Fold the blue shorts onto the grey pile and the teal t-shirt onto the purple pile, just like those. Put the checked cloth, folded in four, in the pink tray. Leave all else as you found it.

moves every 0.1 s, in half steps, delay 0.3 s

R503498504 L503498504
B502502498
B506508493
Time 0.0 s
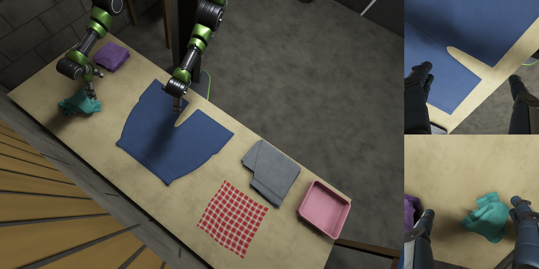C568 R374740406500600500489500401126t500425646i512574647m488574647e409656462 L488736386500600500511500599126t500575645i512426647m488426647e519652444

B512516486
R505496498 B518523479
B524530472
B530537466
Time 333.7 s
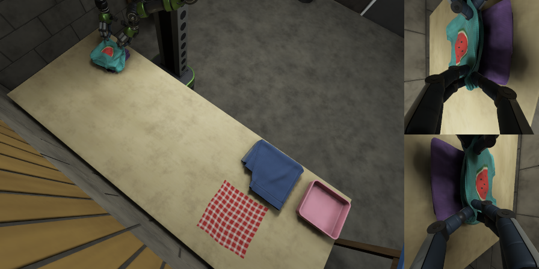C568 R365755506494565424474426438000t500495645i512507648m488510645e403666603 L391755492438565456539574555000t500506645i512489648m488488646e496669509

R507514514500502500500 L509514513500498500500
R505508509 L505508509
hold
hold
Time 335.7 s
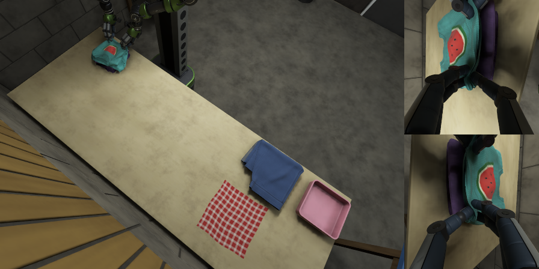C568 R368760511493565424473426439000t500495645i512507647m488510645e405665605 L393760497438565455537574556001t500506645i512489648m488488646e496669507

Rt500492501i500508501m500506501 Lt500508501i500493501m500495501
R505502504t500498500i500502500m500502500 L502502505i500498500
R503502504 L504504506
R502502505 Li500501500
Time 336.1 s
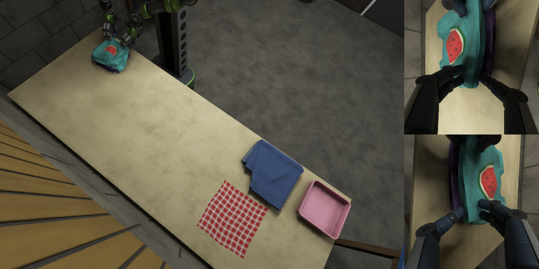C568 R368761512494565424472426439030t500476646i512523647m488523647e405665605 L394761497438565455537574556028t500522645i512477646m488477646e496669506

L503502504
R501500503 Lt500502500
Lt500501500
Lt500499500
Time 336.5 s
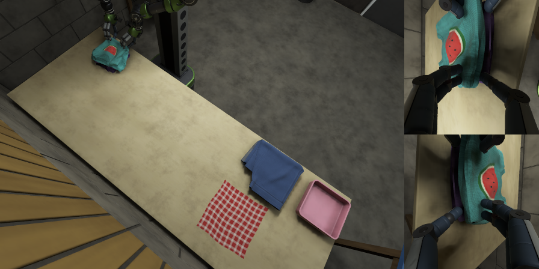C568 R369761513494565424472426439031t500475646i512524647m488523647e406665606 L394761498438565455538574556030t500524646i512477646m488477647e496669506

hold
hold
hold
R501500498
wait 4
R506492511t500496500i500504500m500504500 L506492510t500504499i500496500m500496500
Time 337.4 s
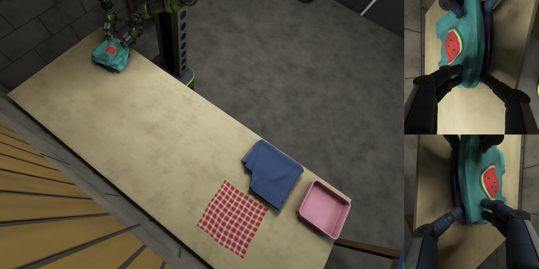C568 R369761513494565424472426439031t500475646i512524647m488523647e405665605 L394761498438565455538574556030t500524646i512477646m488477647e496669506

R512482521503500499500m500505500 L513482519503500499500t500506499i500495500m500495500
R513464533511500496500i500504500m500504500 L520462527509500495500t500505500
R507446532516500494500 L524446524516500490500t500502500
R492434523521502492500 L524434505520500485500
R474430508524502491500 L522432482521498483500
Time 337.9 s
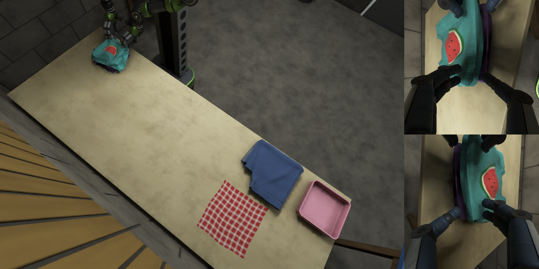C568 R370758516494567426472428437038t500472646i512527647m488527647e407663608 L396759501439566456538573557039t500529645i512473646m488473647e499668505

R457434493528502493500 L516434461520498481500
R445440481528504493500 L512440446518496480500
R439450474525504494500 L507448437517496482500
R435458469523504493500 L506458430516496485500
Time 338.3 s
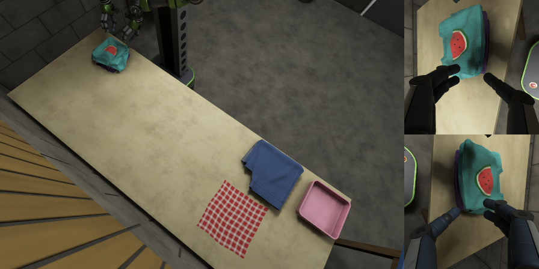C568 R367747519497577436468439428040t500471646i512528647m488528647e409663607 L401747500446577465544561566040t500529645i512472646m488472647e504667509

R433468464519502493500 L502470426512498488500
R431478459516500494500 L500480420510498489500
R433486455513500495500 L496486419509500491500
R432490452511500496500 L497490417509500491500
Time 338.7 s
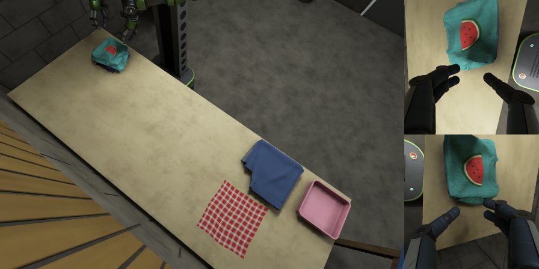C568 R357740515499584446464450421040t500471646i512528647m488528647e405667599 L402740490454584472548550572040t500529645i512472646m488472647e501667515

R434492453511500496500 L497492417510498494500
R435492454511500496500 L495492420508498493500
R445492463511500496500 L498494433507498494500
R458494471508500497500 L498494448504500495500
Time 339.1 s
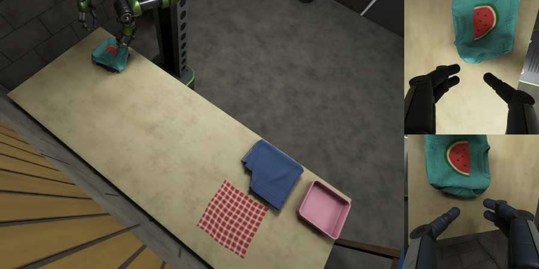C568 R344737506502589454463458417040t500471646i512528647m488528647e392671582 L401737473459589478551542575040t500529645i512472646m488472647e489670517

R476496484 L500496471
R492496494
hold
hold
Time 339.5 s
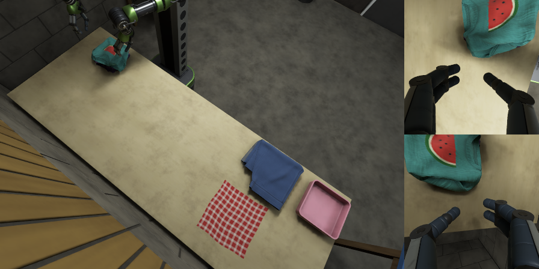C568 R335737500504591458462463415040t500471646i512528647m488528647e384671573 L401736463461590482552538577040t500529645i512472646m488472647e481671513

hold
R498498499499506497500t500505500i500496500m500496500 L501498498503492499500t500496500i500504500m500505500
R497498496500514496500t500504499i500497500m500497500 L498498495504484500500i500505500
R494496493501526494500t500512497i500491498m500491498 L497496492507474503500t500496500
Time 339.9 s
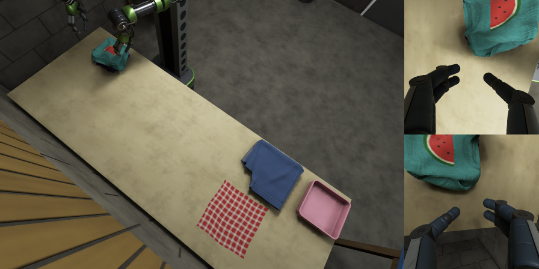C568 R335736500504591459462463415040t500471646i512528647m488528647e384671572 L401736463462590481552538577040t500529645i512472646m488472647e481671513

R494494493500534491500t500503499i500498499m500498499 L498494490509468504500t500495499i500504499m500504499
R493492492500540491500t500509497i500493498m500493498 L499492488511462505500t500499500i500501500m500501500
R494492493501540489500t500496501i500501501m500501501 L497492488511460505500t500496499i500504499m500505499
R494492490501540489500 L497492488511460505500t500501501i500499501m500499500
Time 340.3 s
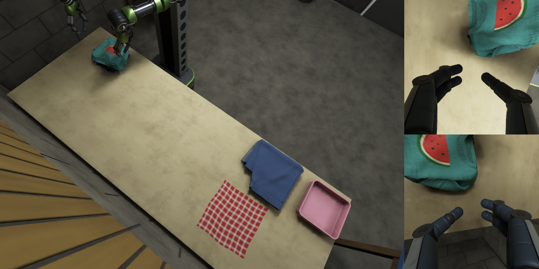C568 R334736499501591458450464421025t500480644i512522645m488522646e383671571 L400736462463591480541535584030t500524645i512477646m488477647e480671513

R494492490499540488500t500494502 L497492488511460505500m500499500
R492492489499540488500 L497492488510458507500
R493492492499540488500 L496492489510460507500
R493492492501540489500 L496494489511460505500
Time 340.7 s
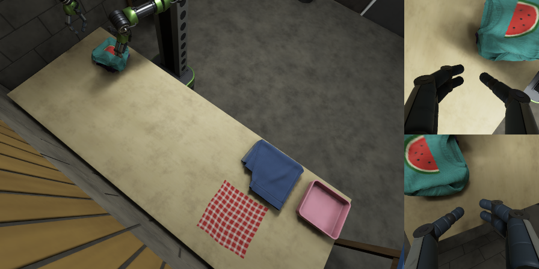C568 R333735497497591459430469436028t500477645i512522646m488522646e382671571 L400735459466591478518530594029t500524645i512478647m488478646e479671513

R493492492501540489500 L497494488511460505500
R492492489500540491500 L497494488511460505500
R492494489498540490500 L497492488511460505500
R494494490499540488500 L497492488511460505500
